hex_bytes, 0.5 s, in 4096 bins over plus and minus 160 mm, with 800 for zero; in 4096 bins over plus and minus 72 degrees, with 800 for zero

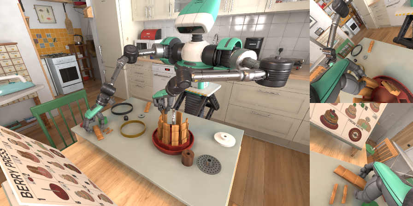R -328 468 635, 0 100 0, -83 0 -56, 44, tips 15 17 124, 24 76 125, 6 76 126, -10 41 66, -21 39 59. L 36 345 597, -3 100 4, 64 5 -77, 3, tips 14 -36 124, 24 -54 125, 7 -55 125, -10 -43 56, -22 -42 51. Base. Camera 595, -1 45 89, 100 3 0

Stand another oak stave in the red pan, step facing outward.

800800800800800800DE181A96A7B47F47317DB7F472E7CF8028017EF7FC7FF7E48058088A8800800800FFF800800800800800800800800800800800800800800800800800800
